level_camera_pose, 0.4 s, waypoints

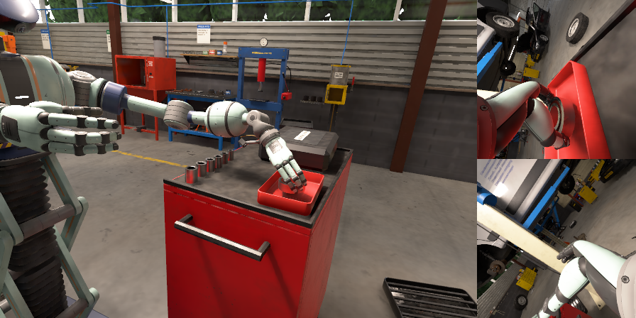R -218 94 447, 82 3 58, 58 5 -82, 96, tips 15 -12 123, 21 106 124, 4 106 125, -13 107 122. L 179 320 761, 57 82 2, -8 3 100, 70, tips 15 -8 125, 22 -94 125, 4 -93 125, -13 -88 121. Camera 1343, 2 32 95, 100 -6 0
R445524362582503558558505418096t500500500i500500500m500500500r500500500 L545580440557582502492503600070t500500500i500500500m500500500r500500500

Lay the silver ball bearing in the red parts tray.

R445523362582503558558505418096 L544586440557582502492503600056t500493500i500505501m500502500
